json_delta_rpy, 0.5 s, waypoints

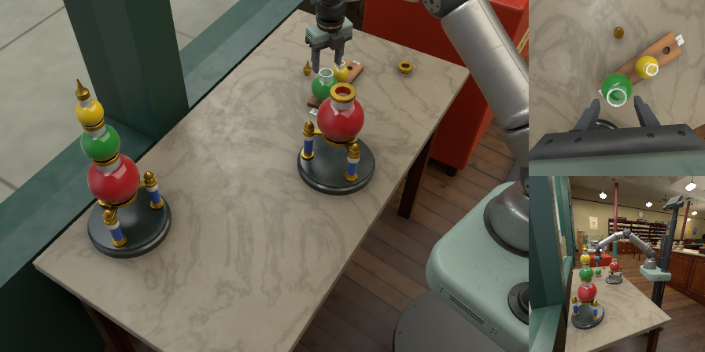R 669 -72 135, 0 0 -100, -27 -96 0, 57. Base. Camera -106 814 1085, 49 -41 -77, -67 -74 -3

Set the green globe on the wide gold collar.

{"arm": {"position": {"x": -0.5, "y": 0.5, "z": -35.5}, "rotation": {"roll": 0.0, "pitch": -0.1, "yaw": 0.0}}, "base": {"forward": 0.1, "left": -0.2, "turn_left": 0.0}}
